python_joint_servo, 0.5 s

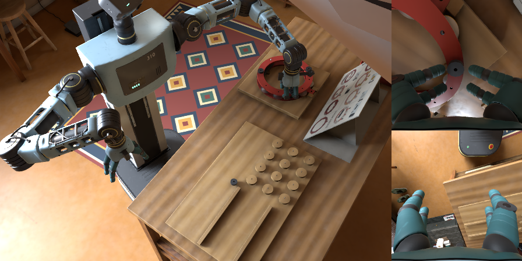R joints 89 72 -69 133 103 -104 -28, 355 -241 214, 0 0 -100, 0 100 0, 112, tips 19 -66 131, 19 66 131, -19 66 131, -19 -66 131. L joints 22 90 -34 100 87 -78 154, 408 485 55, -1 0 -100, 80 -59 -1, 34, tips 19 25 109, 19 -25 110, -19 -24 109, -19 25 110. Torso joints 639. Base. Camera 1030 -386 1248, -49 31 -81, 62 78 -7
right.servo_j([1.545, 1.254, -1.205, 2.320, 1.791, -1.819, -0.481])
right.gripper.move(0.112)
right.move_thumb(0.019, -0.066, 0.131)
right.move_index(0.019, 0.066, 0.131)
right.move_middle(-0.019, 0.066, 0.131)
right.move_ring(-0.019, -0.066, 0.131)
left.servo_j([0.383, 1.565, -0.586, 1.747, 1.525, -1.366, 2.689])
left.gripper.move(0.034)
left.move_thumb(0.019, 0.025, 0.109)
left.move_index(0.019, -0.025, 0.110)
left.move_middle(-0.019, -0.024, 0.109)
left.move_ring(-0.019, 0.025, 0.110)
torso.move(0.639)
base.move(0.000, 0.000, 0.000)

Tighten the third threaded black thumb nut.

left.servo_j([0.384, 1.541, -0.577, 1.741, 1.504, -1.385, 2.895])
left.move_index(0.019, -0.026, 0.110)
left.move_ring(-0.019, 0.024, 0.109)
